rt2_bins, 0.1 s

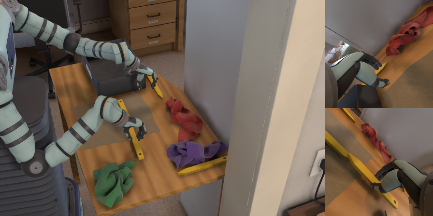R 493 -231 846, 1 0 -100, 99 14 1, 15, tips 14 24 105, 17 51 105, 4 51 105. L 584 29 877, 0 0 -100, -99 -14 0, 39, tips 12 -13 104, 18 -65 105, 3 -65 105. Base. Camera 367 -1332 1877, 16 76 -63, 98 -20 0

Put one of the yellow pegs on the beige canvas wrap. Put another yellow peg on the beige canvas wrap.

0 126 143 128 128 128 128 255 128 128 128 128 128 128 128 128 128 135 134 126 128 128 128 129 128 128 128 128 128 128 128 128 128 128 128 128
